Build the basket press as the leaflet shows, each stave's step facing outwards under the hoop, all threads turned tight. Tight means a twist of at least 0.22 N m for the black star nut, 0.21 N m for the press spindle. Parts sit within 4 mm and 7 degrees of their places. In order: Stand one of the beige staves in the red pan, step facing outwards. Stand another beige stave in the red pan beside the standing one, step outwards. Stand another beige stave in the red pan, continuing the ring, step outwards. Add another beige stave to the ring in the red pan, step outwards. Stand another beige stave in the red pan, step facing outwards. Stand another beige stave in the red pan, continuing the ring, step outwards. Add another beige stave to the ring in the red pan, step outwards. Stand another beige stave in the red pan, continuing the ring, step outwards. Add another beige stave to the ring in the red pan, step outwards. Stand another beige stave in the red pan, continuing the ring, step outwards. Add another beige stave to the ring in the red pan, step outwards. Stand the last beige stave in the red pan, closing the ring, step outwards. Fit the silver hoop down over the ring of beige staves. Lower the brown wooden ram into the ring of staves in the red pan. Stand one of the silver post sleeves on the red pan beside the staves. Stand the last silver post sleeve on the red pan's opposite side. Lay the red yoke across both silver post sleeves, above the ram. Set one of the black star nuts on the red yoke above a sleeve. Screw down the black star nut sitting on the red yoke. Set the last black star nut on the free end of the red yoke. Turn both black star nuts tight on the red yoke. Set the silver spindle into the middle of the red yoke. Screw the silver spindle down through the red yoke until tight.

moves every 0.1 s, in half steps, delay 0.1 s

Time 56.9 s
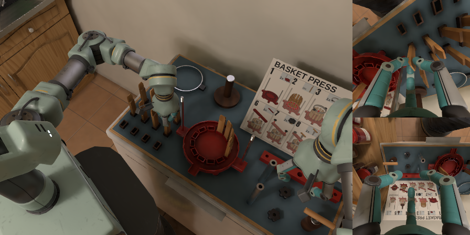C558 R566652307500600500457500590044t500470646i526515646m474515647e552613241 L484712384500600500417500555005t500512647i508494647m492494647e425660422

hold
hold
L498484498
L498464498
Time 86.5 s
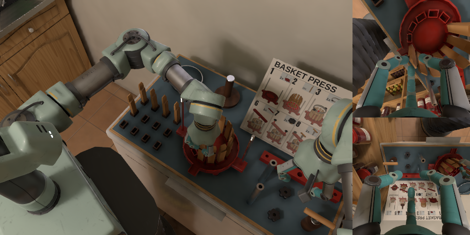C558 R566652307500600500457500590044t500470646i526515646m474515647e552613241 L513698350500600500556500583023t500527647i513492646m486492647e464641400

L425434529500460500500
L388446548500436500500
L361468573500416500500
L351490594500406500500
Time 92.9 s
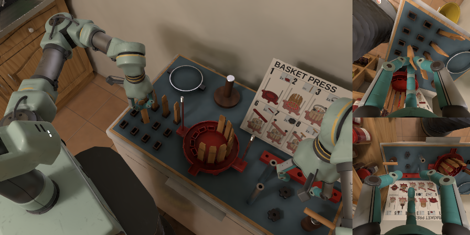C558 R566652308500600500457500590044t500470646i526515646m474515647e552613241 L465696386500600500474500597005t500513648i508495648m493495647e405647426

L623470365500644500500
L633472377500644500500
L646474402500642500500
L653478430500634498500
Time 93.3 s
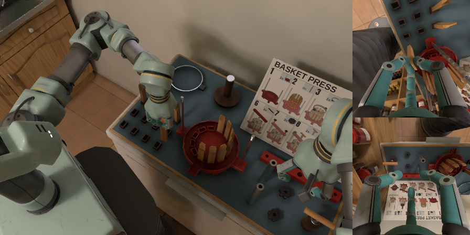C558 R566652307500600500457500590044t500470646i526515646m474515647e552613241 L485691366499600500548500588005t500513648i508495648m493495647e435640419

L640490457498608498500
L617502476498576498500
L576518489500544498500
L540526497
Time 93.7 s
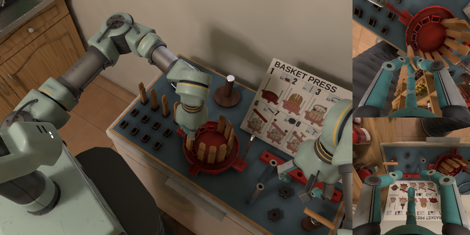C558 R566652307500600500457500590044t500470646i526515646m474515647e552613241 L508691358499600500589501546005t500513648i508495648m493495647e456633405

L514522499
L502514500
hold
hold
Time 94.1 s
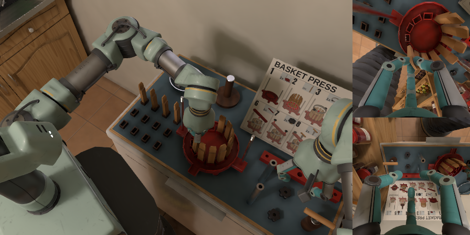C558 R566652307500600500457500590044t500470646i526515646m474515647e552613241 L510694358500600500590500543005t500513648i508495648m493495647e457634405

hold
hold
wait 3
L494496502
hold
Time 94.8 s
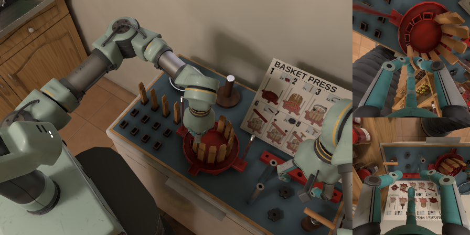C558 R566652307500600500457500590044t500470646i526515646m474515647e552613241 L510694358500600500590500543005t500513648i508495648m493495647e457635405

hold
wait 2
L496500500
L494504498500500496500
L492508496
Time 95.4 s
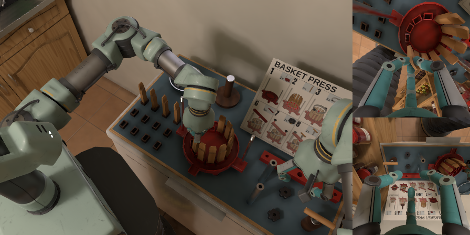C558 R566652307500600500457500590044t500470646i526515646m474515647e552613241 L510694358500600500590500543005t500513648i508495648m493495647e457635405

L490510494502500494500
L492512496
L494512498
L494514498
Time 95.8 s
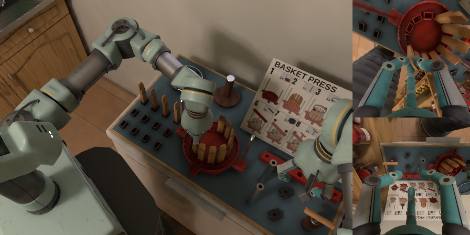C558 R566652307500600500457500590044t500470646i526515646m474515647e552613241 L509696358502600501590498543005t500513648i508495648m493495647e457636405

L494512498498500502500
L492512498
L492512498498500504500
L490512498
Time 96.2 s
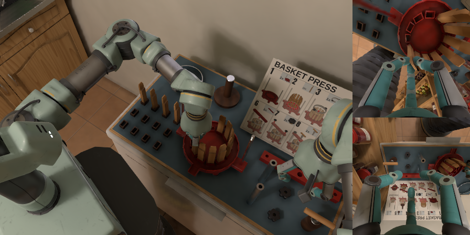C558 R566652307500600500457500590044t500470646i526515646m474515647e552613241 L509698357502600500590498543005t500513648i508495648m493495647e457638406

L492514498
hold
L494506500
L496502500
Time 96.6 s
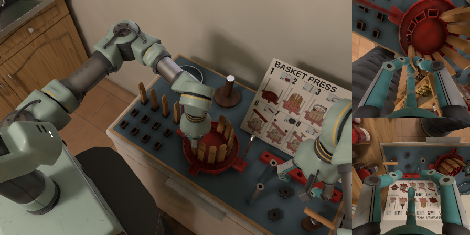C558 R566652307500600500457500590044t500470646i526515646m474515647e552613241 L508700357500600500590500543005t500513648i508495648m493495647e457639406

hold
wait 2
Lt500505499i504498500m496498500
hold
Lt500505499i504498500m496498500
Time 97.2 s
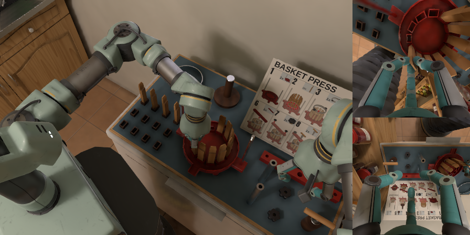C558 R566652307500600500457500590044t500470646i526515646m474515647e552613241 L508701357500600500590500543006t500514648i508495648m493495647e457640406

Lt500506499i504498500m495497500
Lt500506499i502499500m497498500
Lt500508500m498499500
Li500500499
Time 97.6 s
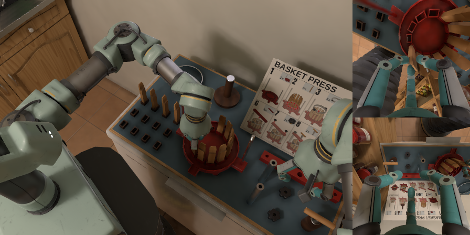C558 R566652307500600500457500590044t500470646i526515646m474515647e552613241 L508701357500600500590500543019t500522646i513493648m487492647e457640406

Lt500503500
hold
Lt500499500
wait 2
L496484500
L496466502500496500500
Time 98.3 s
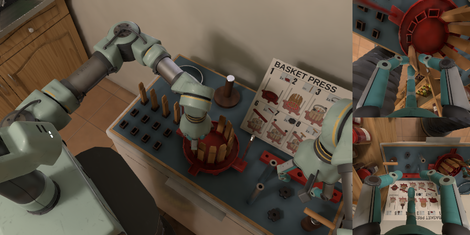C558 R566652307500600500457500590044t500470646i526515646m474515647e552613241 L508701357500600500590500543022t500526646i513493647m487492647e457640406

L496430506500484500500
L497400514500464500500
L497372538500432500500
L496362566500402500500
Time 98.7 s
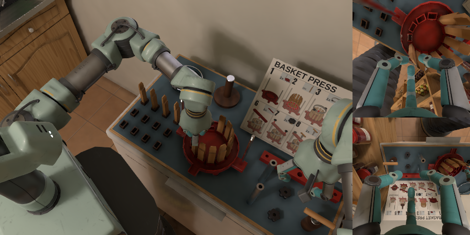C558 R566652307500600500457500590044t500470646i526515646m474515647e552613241 L508691359500600500585500552022t500526647i513493647m487492647e455632406

L496372604498380500500
L495394632498370500500
L490428652498368500500
L482462659500370500500
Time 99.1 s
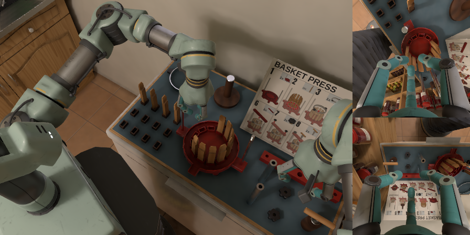C558 R566652307500600500457500590044t500470646i526515646m474515647e552613241 L508674371500600500547500588022t500526647i513493647m487492647e449624408

L467512639500376502500
L454558610500380502500
L441604570500378502500
L433632537502376500500
